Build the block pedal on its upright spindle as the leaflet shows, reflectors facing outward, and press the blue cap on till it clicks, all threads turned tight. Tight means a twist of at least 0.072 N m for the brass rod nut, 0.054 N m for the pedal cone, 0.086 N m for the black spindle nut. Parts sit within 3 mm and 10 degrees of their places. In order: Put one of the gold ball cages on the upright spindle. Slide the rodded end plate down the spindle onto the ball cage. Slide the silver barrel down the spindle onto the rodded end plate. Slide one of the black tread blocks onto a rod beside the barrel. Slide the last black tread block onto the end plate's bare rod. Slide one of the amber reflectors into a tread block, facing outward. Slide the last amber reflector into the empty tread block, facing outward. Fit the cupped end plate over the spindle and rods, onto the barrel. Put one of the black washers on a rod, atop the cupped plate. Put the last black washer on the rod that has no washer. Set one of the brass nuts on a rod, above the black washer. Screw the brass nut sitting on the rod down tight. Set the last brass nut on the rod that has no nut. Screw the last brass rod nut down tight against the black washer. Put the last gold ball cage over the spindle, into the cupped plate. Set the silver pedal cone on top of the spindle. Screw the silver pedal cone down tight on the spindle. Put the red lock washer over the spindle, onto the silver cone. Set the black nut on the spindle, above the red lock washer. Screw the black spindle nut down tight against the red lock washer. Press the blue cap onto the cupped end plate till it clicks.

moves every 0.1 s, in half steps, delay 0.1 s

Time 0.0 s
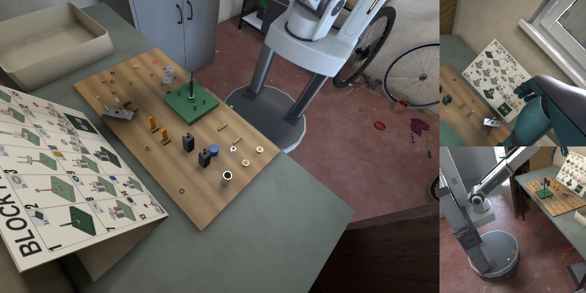C559 R463542357500600500444500417093t515490622i521603619m504605623r487605619l472601598e493504394

hold
R498496500
R498488500e500488500
R500478500e502478498
R500468498e502468498
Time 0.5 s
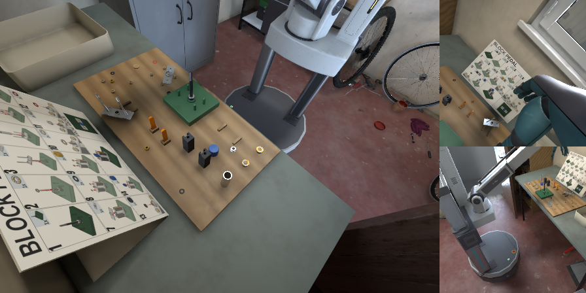C559 R463539357500600500444500417093t515490622i521603619m504605623r487605619l472601598e493501394

R498460498e500460498
R498450500e498450500
R498446500e500446500
R498450500e500450500
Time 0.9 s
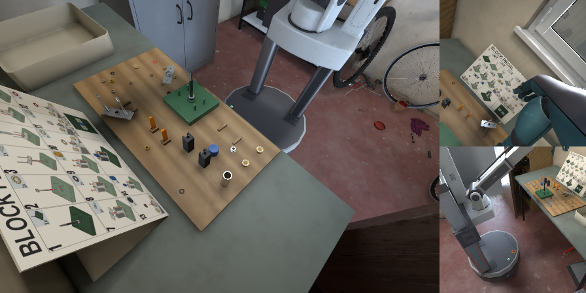C559 R463529357500600500444500417093t515490622i521603619m504605623r487605619l472601598e493491394

R498458498e498458500
R500460498e500460500
R500458498e500458500
R498458500e500456500
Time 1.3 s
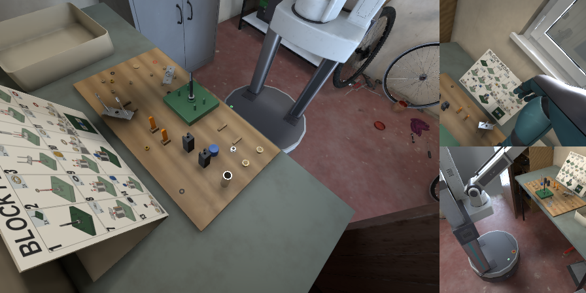C559 R463519357500600500444500417093t515490622i521603619m504605623r487605619l472601598e493482393

R498456500e500456500
R498460500e500460500
R500466498e500464500
R498460498e500460498
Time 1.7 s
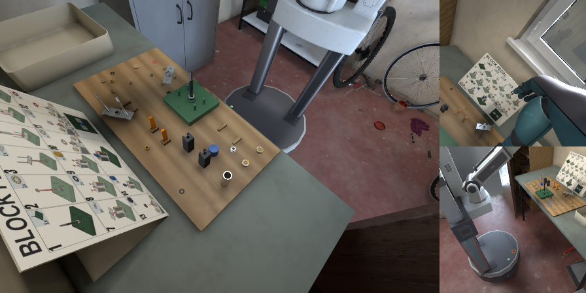C559 R463511357500600500444500417093t515490622i521603619m504605623r487605619l472601598e493474393

R498458500e500456500
R498454500e500454500
R500456500e500456500
R500456498e500456500
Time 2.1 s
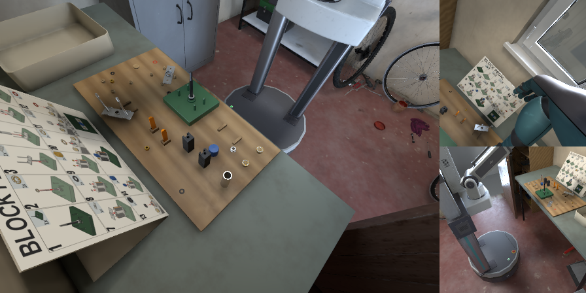C559 R463501357500600500444500417093t515490622i521603619m504605623r487605619l472601598e493464394

R498456498e500454500
R498456498e500454498
R498464500e500462500
R498476500e500474502
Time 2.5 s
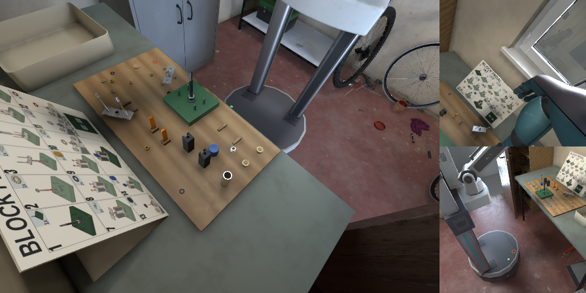C559 R463492357500600500444500417093t515490622i521603619m504605623r487605619l472601598e493455393

R498486500
hold
hold
hold
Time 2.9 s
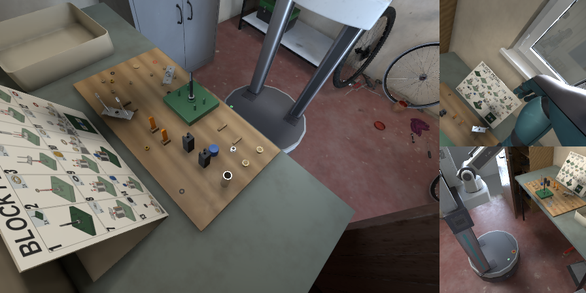C559 R463491357500600500444500417093t515490622i521603619m504605623r487605619l472601598e493453394

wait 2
Ri499500500m500494501r500499500
Ri497500500m500474499r500482503l500494503
Ri495500500m501446484r501452496l501474507
Rm502441468r502437476l507445495
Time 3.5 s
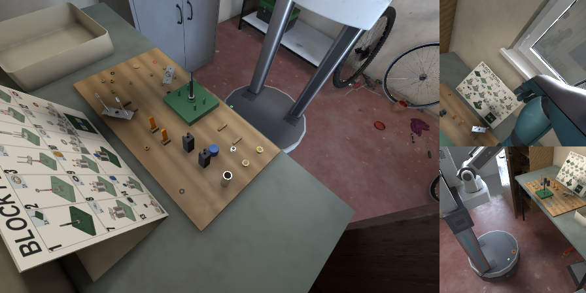C559 R463491357500600500444500417086t515490622i519603619m504579622r488587622l472594602e493453394

Ri497500500m502458466r503446462l509440475
Rr503470462l508457467
Rm501494490r501490481l504483476
Rm500498496r501498494l502496489
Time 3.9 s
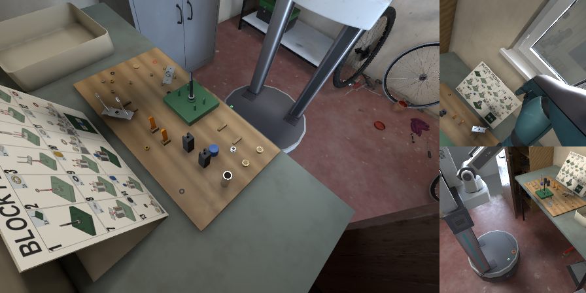C559 R463491357500600500444500417065t515490622i516603619m506537589r491532582l480533576e493453394

R500502498t500502500i500499500r500499496l502499495
R506512494t500505500i500496501
R515526491t500509500i500493502
R523540489498502498500t500510500i500491503r500500498
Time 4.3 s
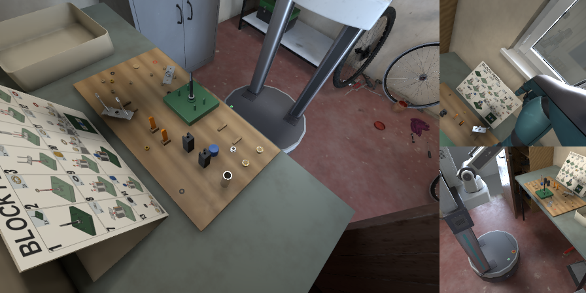C559 R464493356500600500444500417058t515495622i516600620m506536587r491531579l482532571e494456393

R527550486t500510499i499490501
R533560482498502496500t500511493i499489494
R541570481496502496500t500511487i500489488
R547582479496502496500t500509487i501489485
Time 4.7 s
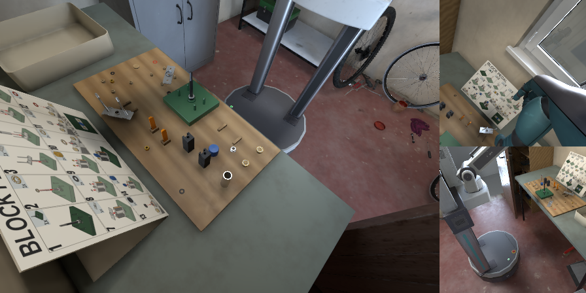C559 R472506353503600498442500418037t515509616i515586616m506536587r491532579l482532570e501467392

R552588475494502494500t501509490i502490489
R552592475494504494500t501509493i501490494
R552592475494504494500t501511496i501490498
R552590475494504494500t501510497i501494499
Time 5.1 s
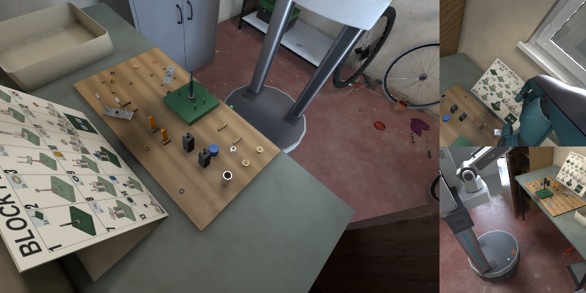C559 R483525348507600495440500420019t517520605i517573605m506536586r491532579l482532570e511485390

R554590475494504494500t501504499i501495500
R554592475494504494500t501503499
R552592475492504493500t500502500i500497500
R552590475492504493500t500501500i500499500
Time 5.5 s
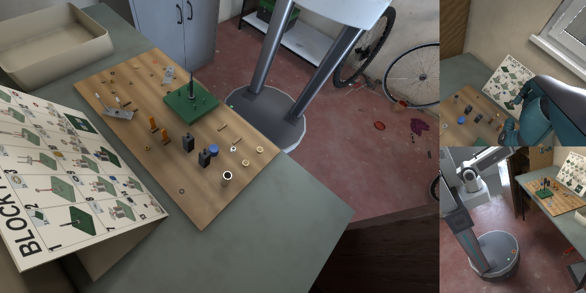C559 R495544342511599490438499422011t517526604i518569605m506536586r491532579l482532570e521502388

R552590477492504493500t500502499i501495498m500500499r500499498l500500499
R552592477492504493500t500499500i500499500m500500501r500500499l500500501
R552590475492506493500t500501499i500497499m501500500l500500501
R554592475494506494500t500500501i499502501m500500501
